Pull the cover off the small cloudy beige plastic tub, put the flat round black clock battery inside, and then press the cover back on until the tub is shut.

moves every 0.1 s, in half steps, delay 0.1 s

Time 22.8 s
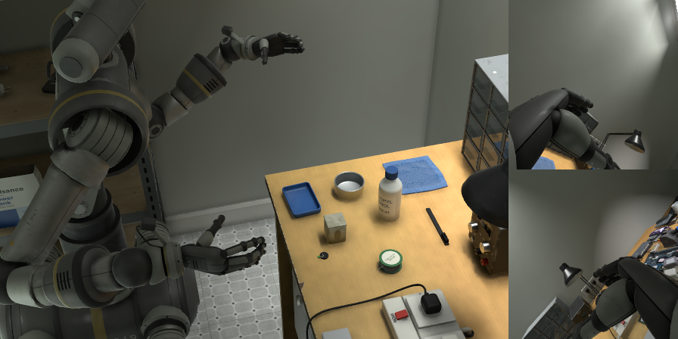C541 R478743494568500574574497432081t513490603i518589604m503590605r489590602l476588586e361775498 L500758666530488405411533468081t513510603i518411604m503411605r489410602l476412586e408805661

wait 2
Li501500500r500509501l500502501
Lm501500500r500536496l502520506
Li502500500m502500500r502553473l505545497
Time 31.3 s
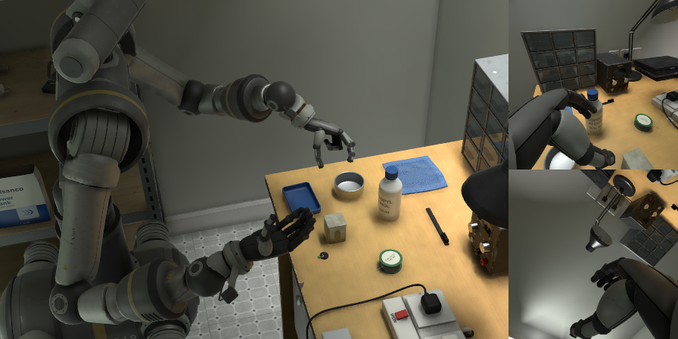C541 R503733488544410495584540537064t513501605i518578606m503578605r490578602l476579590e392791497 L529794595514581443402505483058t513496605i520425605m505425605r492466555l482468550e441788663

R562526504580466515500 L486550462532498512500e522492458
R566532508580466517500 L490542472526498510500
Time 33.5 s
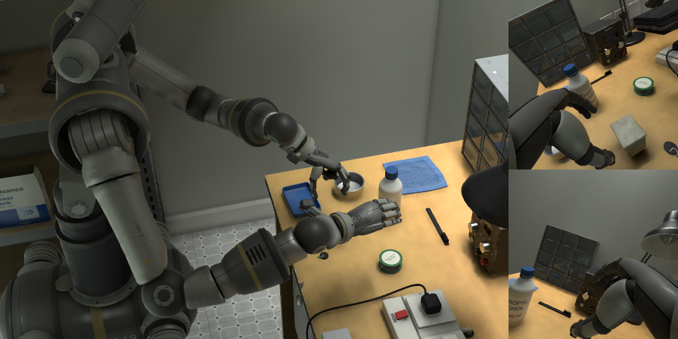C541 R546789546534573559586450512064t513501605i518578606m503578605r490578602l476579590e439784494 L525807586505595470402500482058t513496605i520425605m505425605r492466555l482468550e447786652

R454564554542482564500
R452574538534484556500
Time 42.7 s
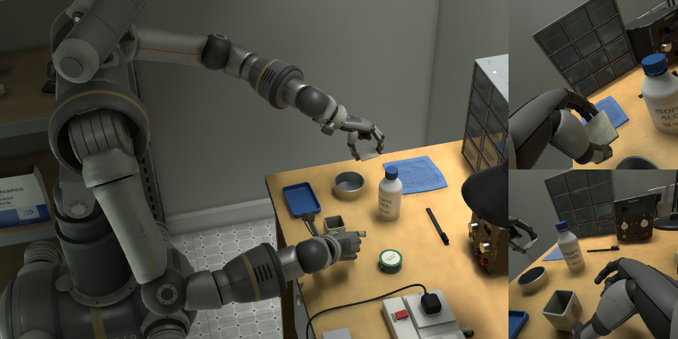C541 R529818560490563577600505508039t513504599i513572597m505537562r492534555l482533550e436789498 L552807621523595481404519479042t513489605i520434605m506434605r491464547l482465543e458761675

R486508502474522508500t500505496i500497498
R488510502474524508500t500503498i500497499
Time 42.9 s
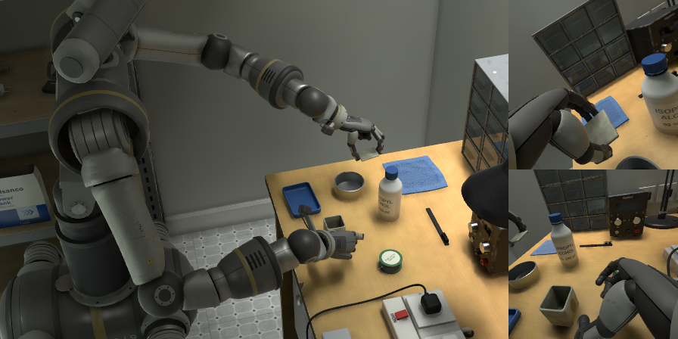C541 R528819560494570571600509499030t513510592i513567592m505537562r492534555l482533550e435788497 L552807621523595481404519479042t513489605i520434605m506434605r491464547l482465543e458761675

R488512502472524508500t500503500i500499500
R488510502472524508500t500503499i500497499
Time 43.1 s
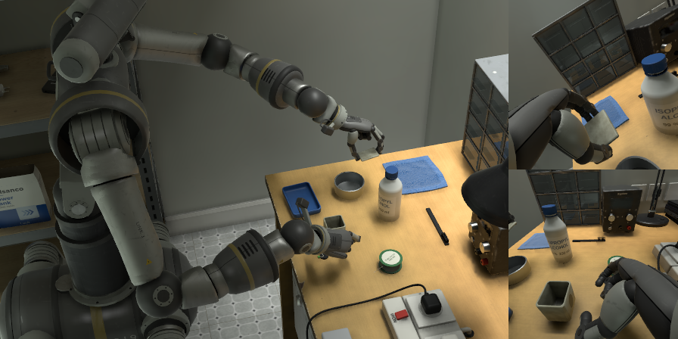C541 R527820560498577564599511490026t513512591i513565591m505537562r492534555l482533550e434789498 L552807621523595481404519479042t513489605i520434605m506434605r491464547l482465543e458761675

R488510502472524508500t500501500i500499500
R490510502474524508500i500499500
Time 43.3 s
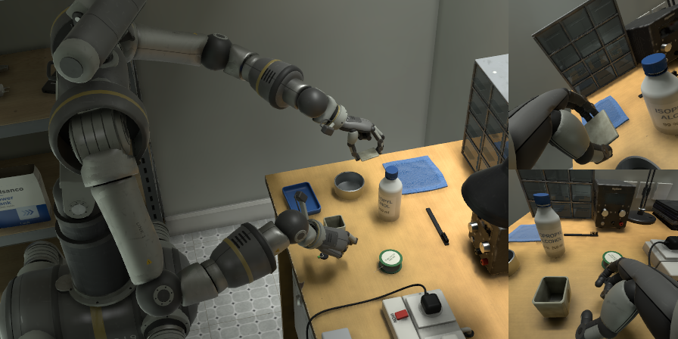C541 R526822560501583556597512480024t513514591i513564591m505537562r492534555l482533550e434791500 L552807621523595481404519479042t513489605i520434605m506434605r491464547l482465543e458761675

R490510502474524508500t500503499i500496499m500500499r500500499l500500499
R490512504472524508500t500499500i500500501m500499500r499500500l500499500
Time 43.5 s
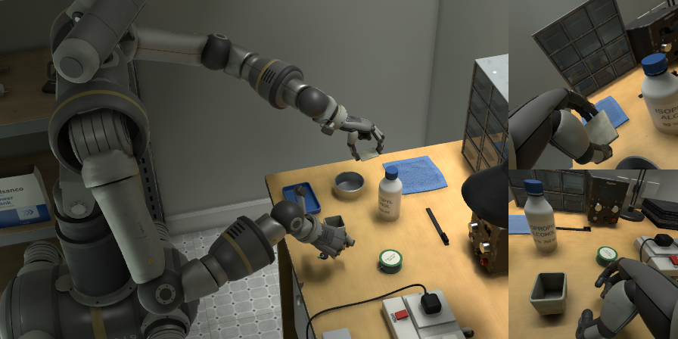C541 R524823560503588548595513470023t513514590i514563591m505537562r492534555l482533550e434793503 L552807621523595481404519479042t513489605i520434605m506434605r491464547l482465543e458761675

R490512504472524508500t501500500
R488512504472522508500t500499501m500500501r500500501
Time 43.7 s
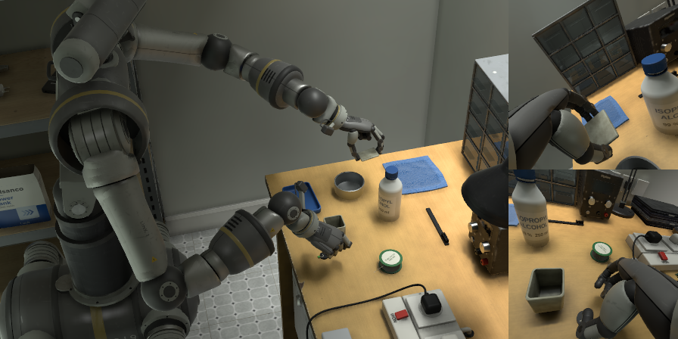C541 R523824560504592538591512461021t513516590i514561591m505537562r492534555l482533550e435795507 L552807621523595481404519479042t513489605i520434605m506434605r491464547l482465543e458761675

R488512502474522508500
R490512502474522508500i500501499
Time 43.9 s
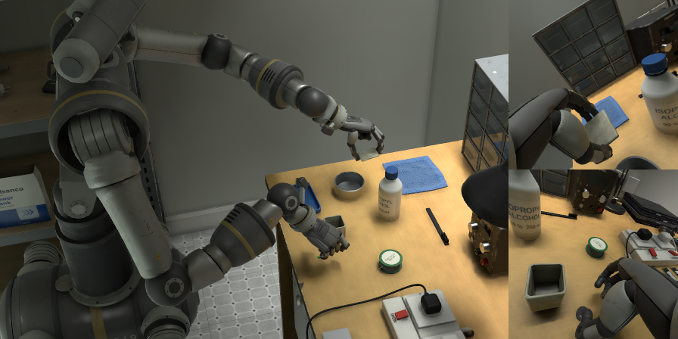C541 R522826560504596528587510452022t514515590i514563592m505536562r491533555l482532550e437796511 L552807621523595481404519479042t513489605i520434605m506434605r491464547l482465543e458761675

R492514504474522508500
R494518504478520506500
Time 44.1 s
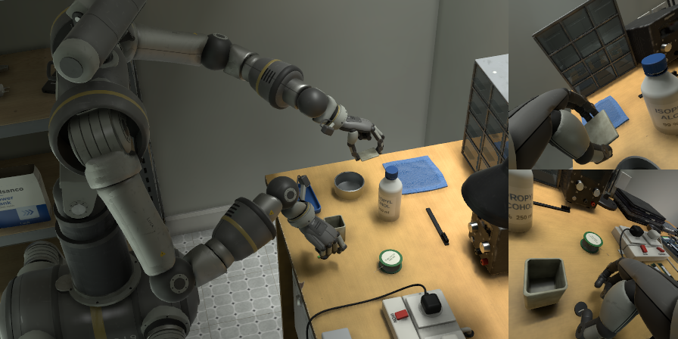C541 R521827559504598519583508444023t513515591i514563592m505537563r492533556l482532550e439797514 L552807621523595481404519479042t513489605i520434605m506434605r491464547l482465543e458761675

R496522504484514504500
R498522504490508504500
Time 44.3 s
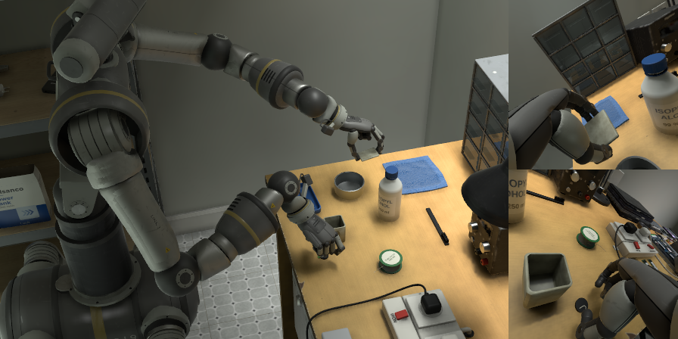C541 R520829560503599510578505437023t513515591i514564591m505537563r492534556l482532550e440798519 L552807621523595481404519479042t513489605i520434605m506434605r491464547l482465543e458761675

R500520504
R500514502
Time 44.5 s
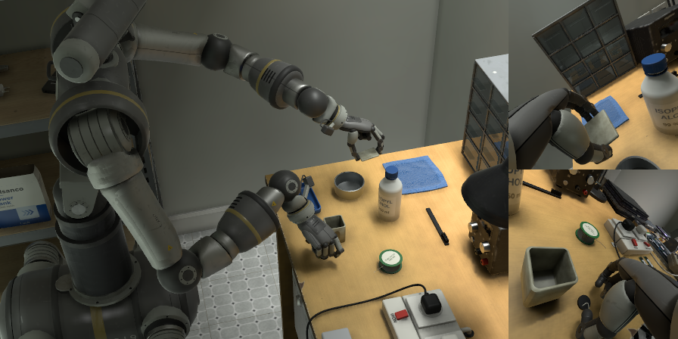C541 R520831560502600506576503435023t513515591i514564591m505537563r492534556l482532550e441799521 L552807621523595481404519479042t513489605i520434605m506434605r491464547l482465543e458761675

hold
hold
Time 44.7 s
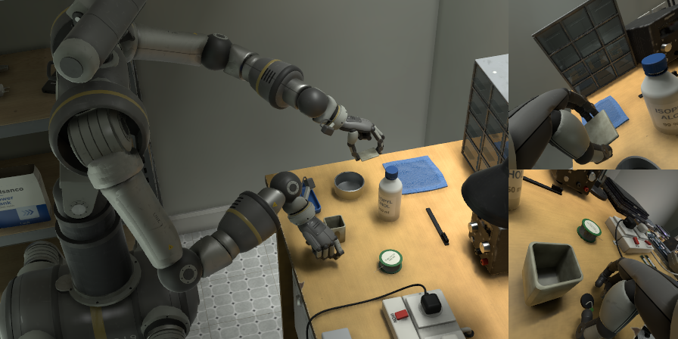C541 R520833560501600506575503434023t513515591i514564591m505537563r492534556l482532550e441799521 L552807621523595481404519479042t513489605i520434605m506434605r491464547l482465543e458761675

hold
R502510500t501504499i500497500
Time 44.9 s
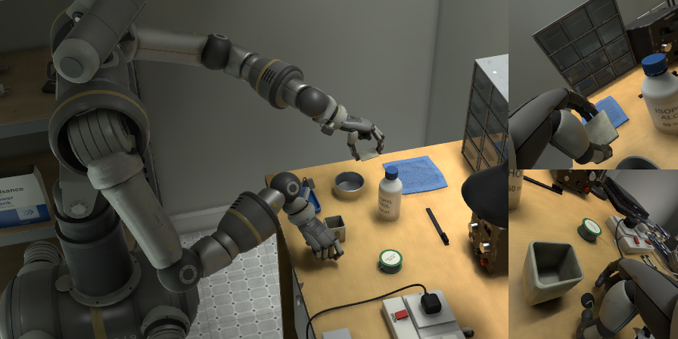C541 R520833560501600506575503434023t513515591i514564591m505537563r492534556l482532550e441799521 L552807621523595481404519479042t513489605i520434605m506434605r491464547l482465543e458761675

R502520500500502498500t501506499i500495500
R502520500t501505500e500500500
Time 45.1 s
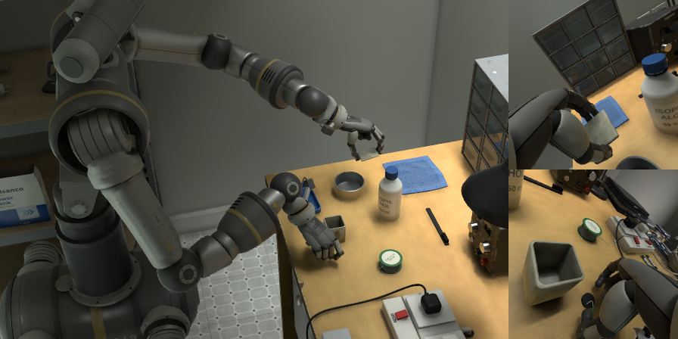C541 R520834560501600506576503435022t513516591i514563591m505537563r492534556l482532550e441799521 L552807621523595481404519479042t513489605i520434605m506434605r491464547l482465543e458761675

R500512500i500496500
R500506500i500496501
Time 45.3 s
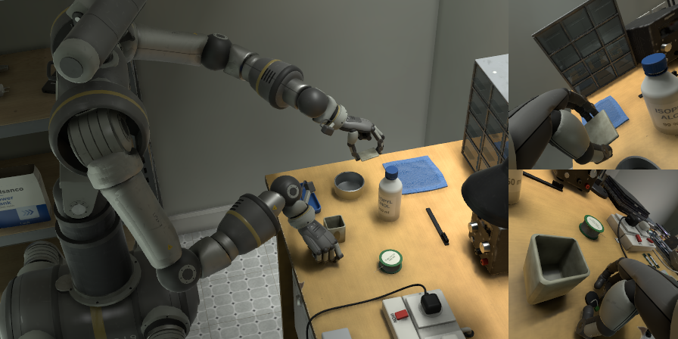C541 R520836560502600506575502434016t514520590i514559591m505537563r492534556l482532550e441799522 L552808621523595481404519479042t513489605i520434605m506434605r491464547l482465543e458761675

Rt500501500i500496501
Rt500502500i500496501
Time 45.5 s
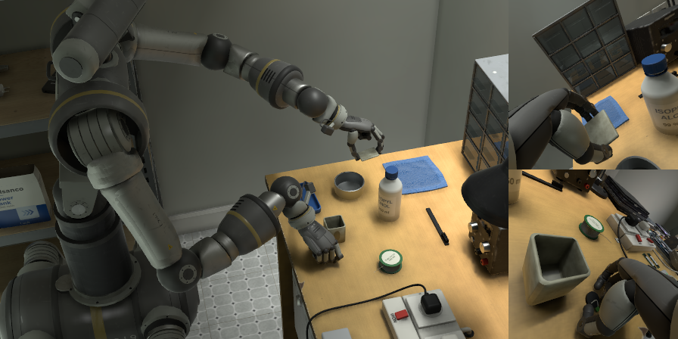C541 R521836560503600506575502434014t514520591i514558591m505537563r492534556l482532550e441799521 L552807621524595481404519479042t513489605i520434605m506434605r491464547l482465543e458761675

Rt500504500i500496501
Ri500496501
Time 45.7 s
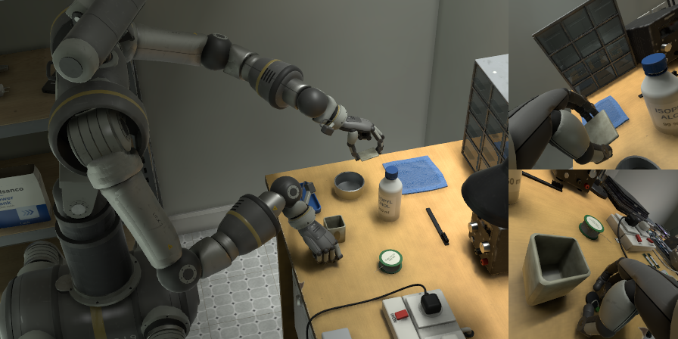C541 R521836560503600506575502434012t514521590i515555591m505537563r492534556l482532550e441799521 L552808621523595481404519479042t513489605i520434605m506434605r491464547l482465543e458761675

Rt500504500i500496501
Rt500499500i500499500
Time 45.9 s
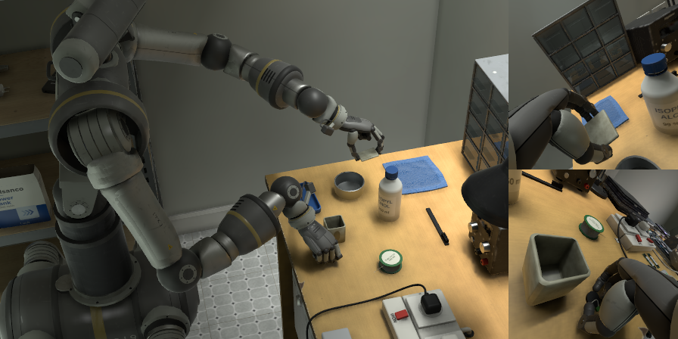C541 R521836560503600506575502434010t514523591i515554591m505537563r492534556l482532550e441799521 L552808621523595481404519479042t513489605i520434605m506434605r491464547l482465543e458761675

Rt500502499i500498499m500500499r500500499l500501499
R498504502t500503498i500497498m500500497r500500498l500500498
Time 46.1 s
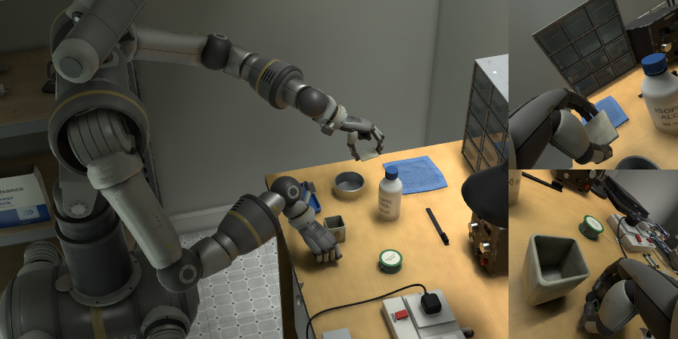C541 R521836560503600506575502434009t514524591i515553591m505537563r492534556l482532550e441799521 L552808621523595481404519479042t513489605i520434605m506434605r491464547l482465543e458761675

R498500502i501496499r500500497
R500490502t501504499i501495499m500500497l501500498
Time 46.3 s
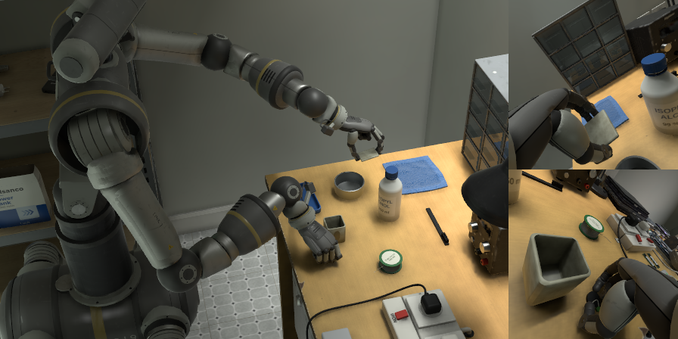C541 R521836560502600506575502434009t514524590i515553591m505537562r492534555l482533549e441799521 L552808621523595481404519479042t513489605i520434605m506434605r491464547l482465543e458761675

R500478500t501504499m500500497r500500498l501501498
R502460504500498500500t501506498i501493497r500500498
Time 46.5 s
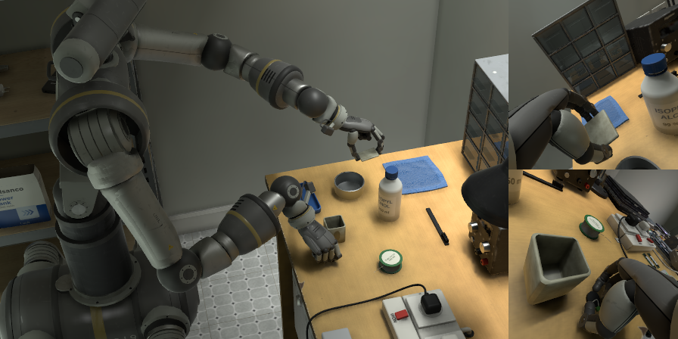C541 R520836560502600506575502434009t514524590i515553591m505537560r492533553l482533548e441799521 L552808621523595481404519479042t513489605i520434605m506434605r491464547l482465543e458761675

R504448508500496500500t500507497i501492497m500500497r500500498l500500498
R510436518504492496500
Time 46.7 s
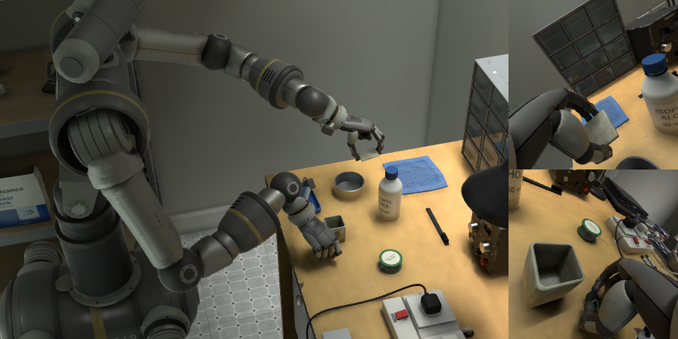C541 R520832561502600506575502434009t515524591i515553591m505537558r492534552l483533547e442798521 L552807621524595481404519479042t513489605i520434605m506434605r491464547l482465543e458761675

R516434528506486494500m500500497r500500498l500500498
R520444540508482492500e528488506
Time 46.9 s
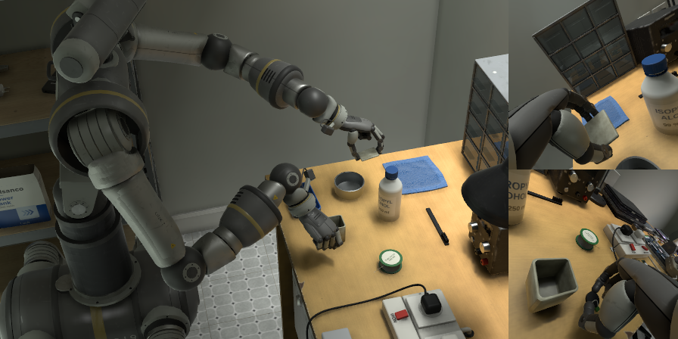C541 R521825562503600507577502436009t515524591i515553592m505537556r492533551l482533546e444798522 L552807621524595481404519479042t513489605i520434605m506434605r491464547l482465543e458761675

R524458548508480492500
R524484546508480492500m500501498r500501498l500501498
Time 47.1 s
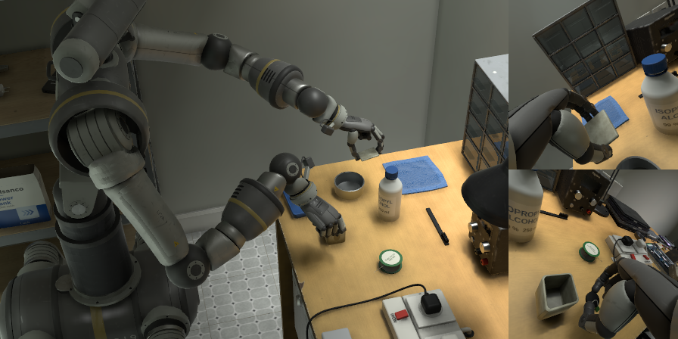C541 R524819566505599510581502441009t515524591i515553592m505537554r492533550l482533545e446796522 L552807621524595481404519479042t513489605i520434605m506434605r491464547l482465543e458761675

R520506538508482492500
R512522524506488494500
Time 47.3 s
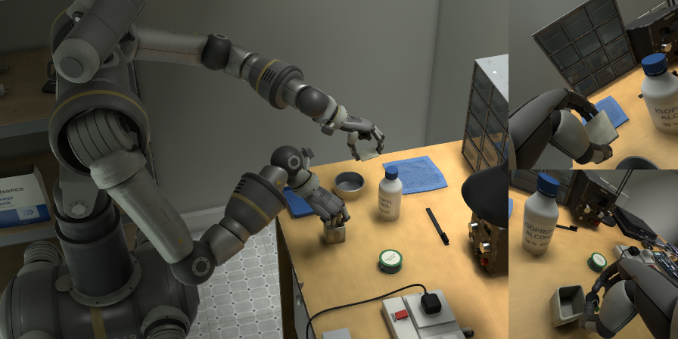C541 R526816572507599513585501448009t515524591i515553592m505537554r492534549l482534544e448796524 L552807621523595481404519479042t513489605i520434605m506434605r491464547l482465543e458761675

R506526510
R502522504r499501499l500501500
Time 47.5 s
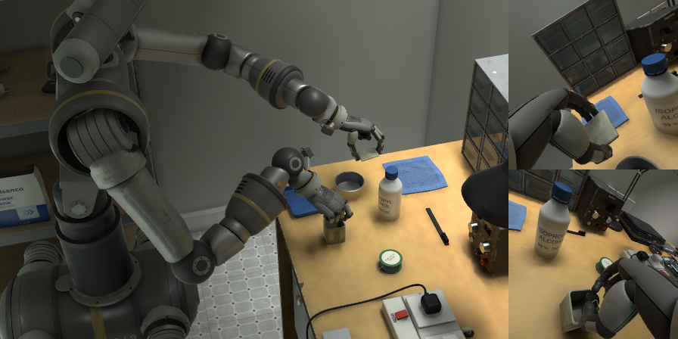C541 R528818575509598516588500452009t515524591i515553592m505538553r492534548l482534543e448796524 L552807621523595481404519479042t513489605i520434605m506434605r491464547l482465543e458761675

R500514500
hold
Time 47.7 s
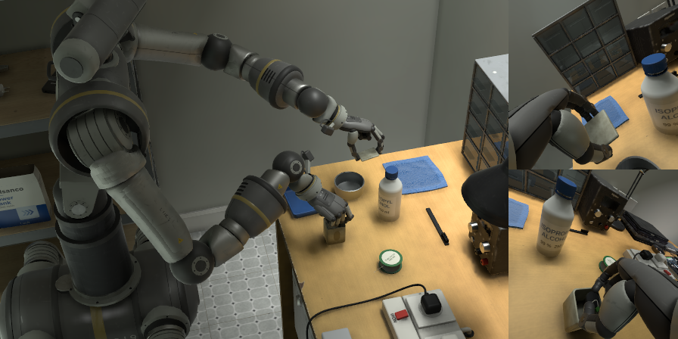C541 R528821575509598516588500452009t515524591i515553592m505538553r492535548l482534543e448797525 L552807621523595481404519479042t513489605i520434605m506434605r491464547l482465543e458761675

hold
hold
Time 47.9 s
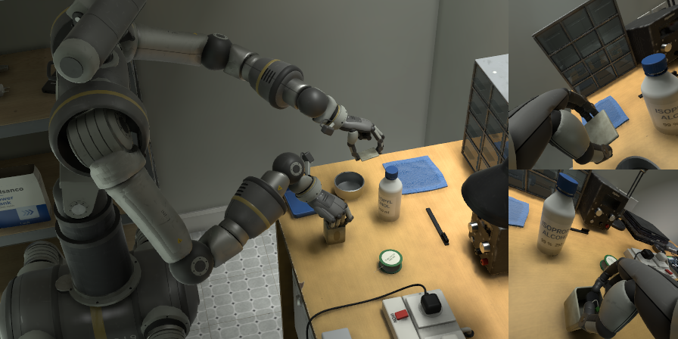C541 R528821575509598516588500452009t515524591i515553592m505538553r491535547l482535543e447797525 L552807621523595481404519479042t513489605i520434605m506434605r491464547l482465543e458761675

R500502500t500505498i501494497r500501500
Rt500502499i500498499
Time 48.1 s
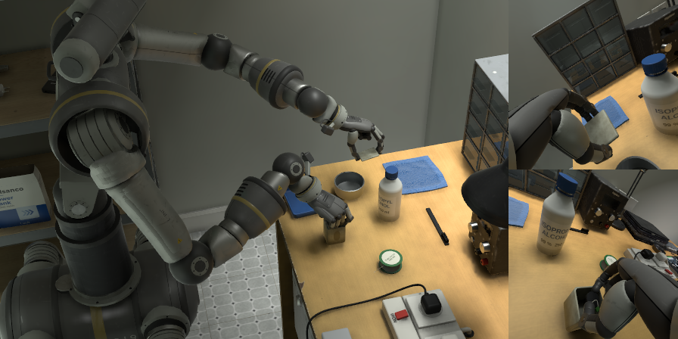C541 R528821575509598516588500452009t515524591i515553592m505538553r491535547l482535543e447797525 L552807621524595481404519479042t513489605i520434605m506434605r491464547l482465543e458761675

Rt500499500i500501500r500499500
Rr500499500
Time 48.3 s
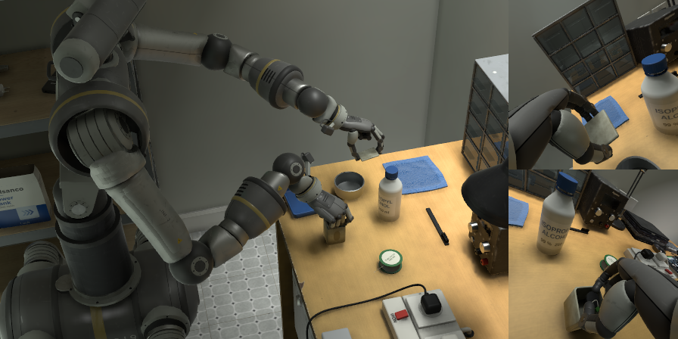C541 R528822575509598516588500452009t515524591i515553592m505538553r491536547l482535543e447797525 L552807621523595481404519479042t513489605i520434605m506434605r491464547l482465543e458761675

Rt500498500i500501500
Rt499496500i499505500m500499504r500500502l500499502
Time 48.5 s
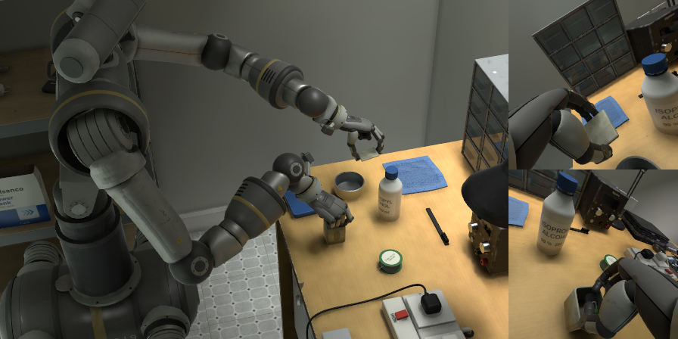C541 R528822575509598516588500452010t514523591i515553592m505538553r491535547l482535543e447797525 L552807621523595481404519479042t513489605i520434605m506434605r491464547l482465543e458761675

Rt500498500m500500505r500499503
Rm500500505r500501504l501498504
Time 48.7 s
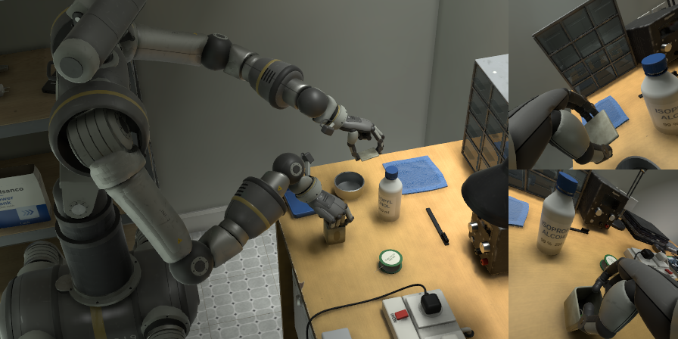C541 R528822575509598516588500452012t514522591i514555592m505537553r491535548l481535543e447797525 L552807621523595481404519479042t513489605i520434605m506434605r491464547l482465543e458761675

R500498500m500500505r500499505l500500503
R498492500m500500504l500500503
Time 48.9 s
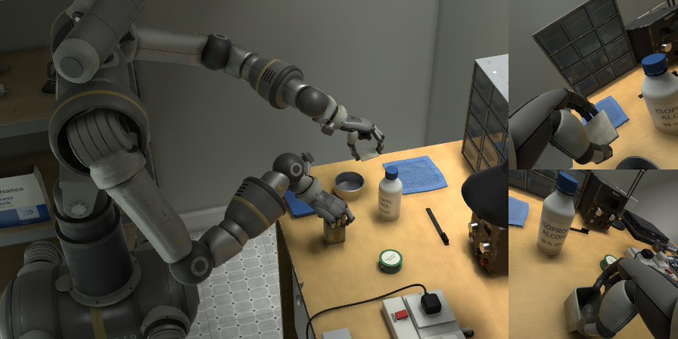C541 R528822575509598516588500452015t514521591i514558592m505537557r491534550l482534546e447797525 L552807621523595481404519479042t513489605i520434605m506434605r491464547l482465543e458761675

R498484496m500499503r500499503l500500502
R498474490502496500500m500500502 L498500498
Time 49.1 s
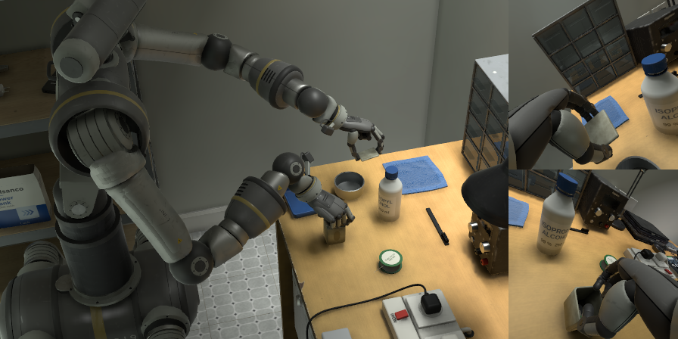C541 R528821575509598516588500452015t514521591i514558592m505537560r491534553l481534548e447797525 L552807621523595481404519479042t513489605i520434605m506434605r491464547l482465543e458761675

R500468482506494498500r500500501 L492502492500500502500
R504472466512488498500l501500501 L480504476502500504500
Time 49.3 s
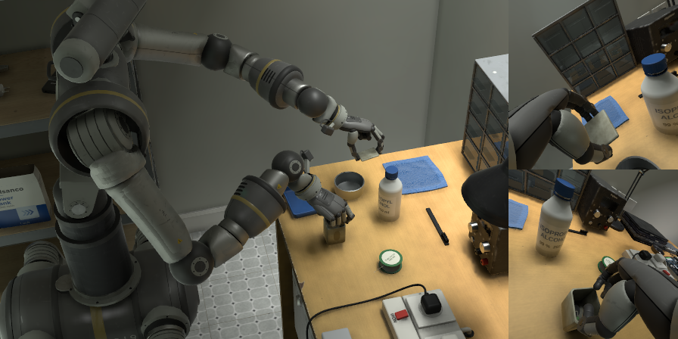C541 R528818574509598517588500453014t514521591i514558592m505536562r491533555l482533549e447796523 L552807621523595481404519479042t513489605i520434605m506434605r491464547l482465543e458761675

R506480452516480496500e482482432 L468508458502502508500
R510486440522474494500 L456512440502502510500
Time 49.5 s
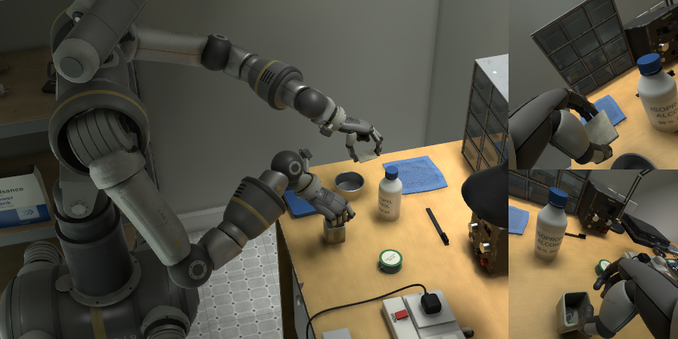C541 R528815571509597521590501457015t514521591i514558592m505537562r491533555l482533549e446795520 L550808619522596481404518479042t513489605i520434605m506434605r491464547l482465543e458761674

R510490434524472494500l500499501 L448514432504502512500
R512490432526472494500 L445516428504502514500e508508470
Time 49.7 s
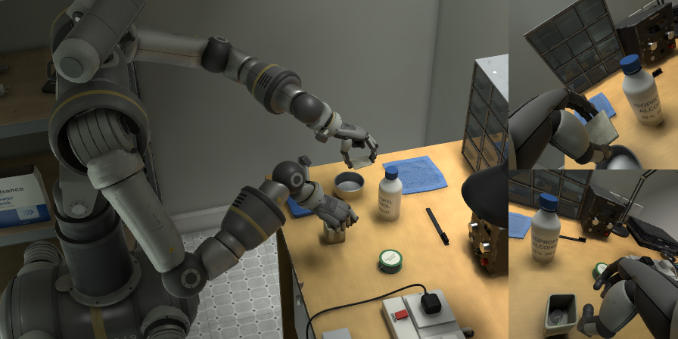C541 R529814565509595529594502465015t514521591i514558592m505537562r491533555l482533549e444793511 L546809613519597482403515480042t513489605i520434605m506434605r491464547l482465543e458763672

R512490434526472494500 L445514426504502514500e510506466
R512492434526470494500 L445514428504502514500e510508462
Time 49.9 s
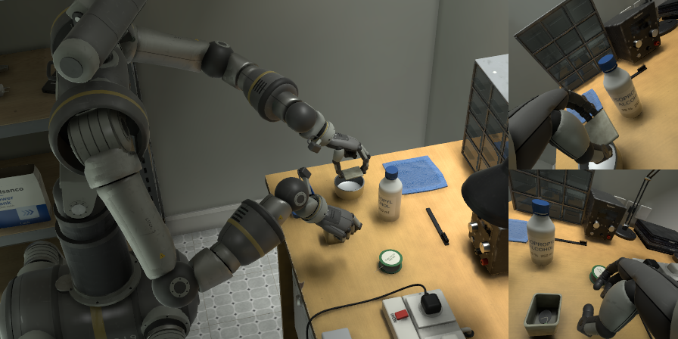C541 R530813558507592538597503476015t514521591i514558592m505537562r491533555l482533550e440790502 L539811605514598483402510481042t513489605i520434605m506434605r491464547l482465543e459764669

R512492436526472494500 L446514430504502514500t503481497i498509499e508510460
R510492446522478494500 L456510442504502510500
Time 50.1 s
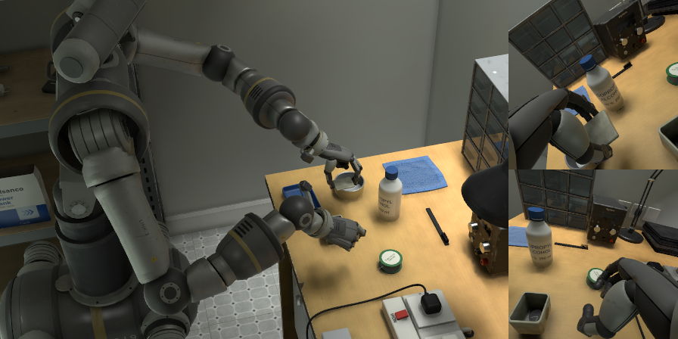C541 R531812552504588547599502487015t514521591i514558592m505537562r491533555l482532550e438785495 L533812598509598484402506482042t513489605i520434605m506434605r491464547l482465543e460765665

R508494460516482496500 L466508456502500508500
R504498478510490498500 L480506476500500506500
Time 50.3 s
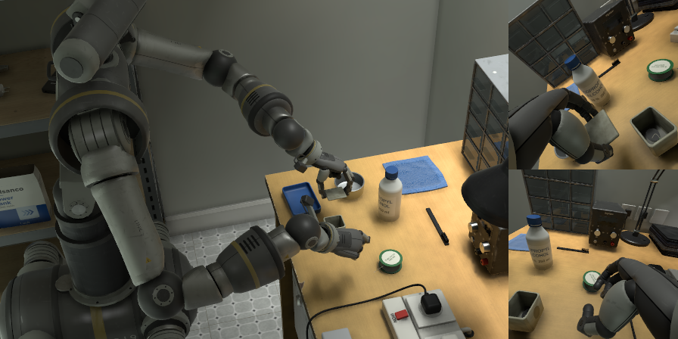C541 R533811546502584555600501495015t514521591i514558592m505537562r491533555l482532550e437781490 L528813591505599486402502483042t515489605i519434606m506435605r491464547l482465543e461766661

R502498490 L492502490t500481497
R500500498502498500500 L498502498
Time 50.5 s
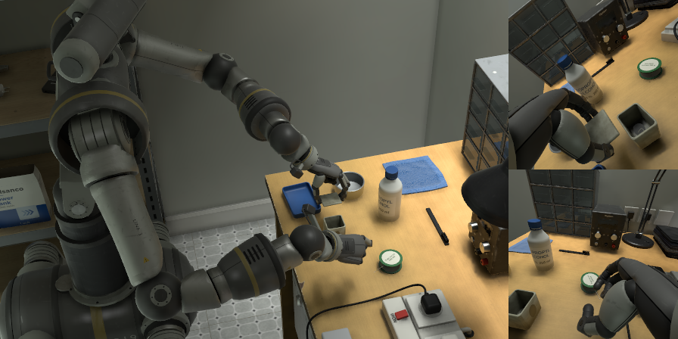C541 R533810543500581558600500500015t514521591i514558592m505537562r491533555l482532550e436779488 L526814588503599486402500482042t515489605i519434606m505435605r491464547l482465543e461766659

hold
Lt499482497
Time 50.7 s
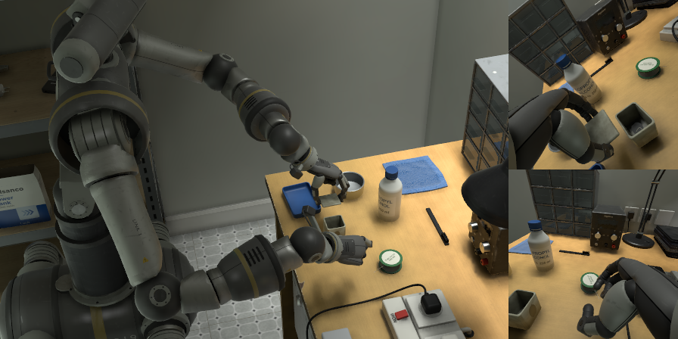C541 R533810543500581559600500500015t514521591i514558592m505537562r491533555l482532550e436779488 L525814588502599486402500483042t515489605i519434606m505435605r491464547l482465543e461766659

hold
hold
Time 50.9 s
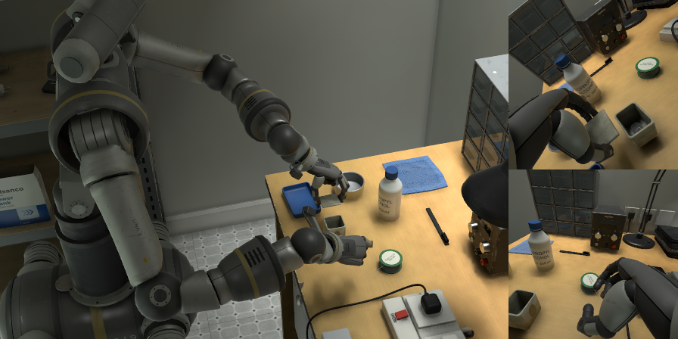C541 R533810543500581559600500500015t514521591i514558592m505537562r491533555l482532550e436779488 L525814587502599486402500483042t514489605i519434606m505435605r491464547l482465543e461767659

hold
L502500492504500500500
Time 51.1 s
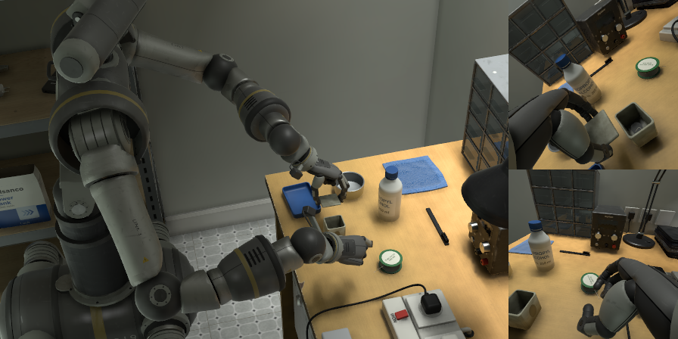C541 R533810543500581559600500500015t514521591i514558592m505537562r491533555l482532550e436779488 L525814588502599486402500483042t514489605i519434606m505435605r491464547l482465543e461767659

L502500484508500500500
L504502468512502500500
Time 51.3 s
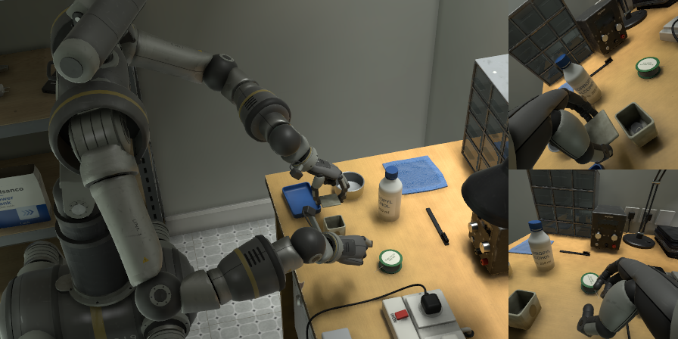C541 R533810543500581559600500500015t514521591i514558592m505537562r491533555l482532550e436779488 L525814587502599487402500483042t514489605i519434606m505435605r491464547l482465543e461766658

L506506458514502500500
L508508454514502500500
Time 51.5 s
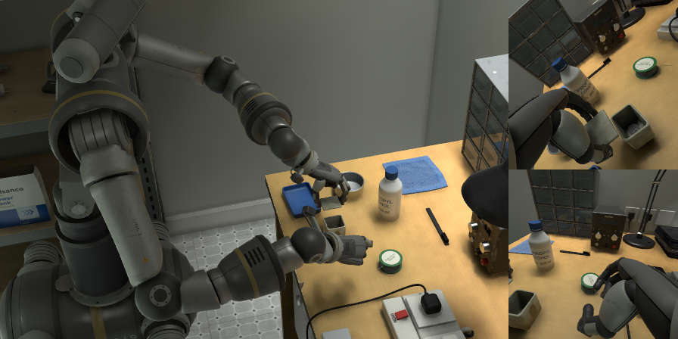C541 R533810543500581559600500500015t514521591i514558592m505537562r491533555l482532550e436779488 L526815584502600491401500483042t514489605i519434606m505435605r491464547l482465543e462766654

L506510460512502500500
L504512472508502500500t499482497i500509499
